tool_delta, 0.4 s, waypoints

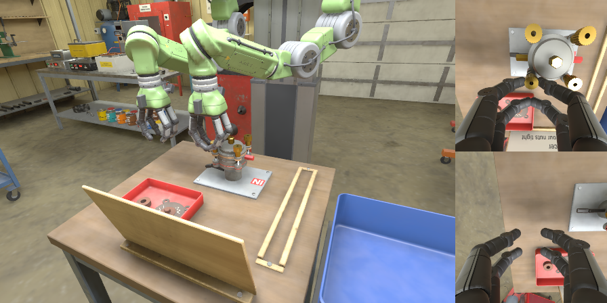R -220 305 699, 0 100 0, 89 0 -45, 32, tips 18 -24 146, 18 24 147, -18 24 146, -18 -24 147. L -60 299 603, 0 100 0, 90 0 -44, 15, tips 19 16 146, 18 -16 145, -18 -5 142, -18 5 142. Base. Camera 1251, -3 47 88, 100 5 0

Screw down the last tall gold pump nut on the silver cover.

R500500500500500500499t500500500i500500500m500500500r500500500 L506486499501500598485t500479490i500530485m500520489r500481489 B500500500
